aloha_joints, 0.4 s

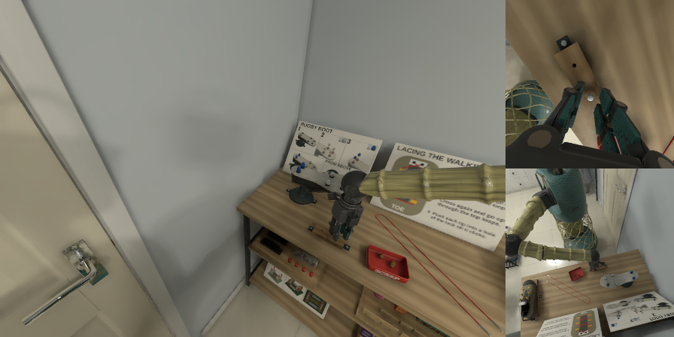R joints 114 33 51 110 -78 -61 -142, 692 -114 57, 0 -1 -100, 47 -88 1, 28. Torso joints 605. Camera 134 29 672, 78 28 -56, 34 -94 0
[1.993, 0.582, 0.895, 1.920, -1.366, -1.072, -2.470, 0.25, 0.605]

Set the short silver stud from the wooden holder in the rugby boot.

[1.967, 0.581, 0.892, 1.915, -1.392, -1.058, -2.461, 0.28, 0.605]
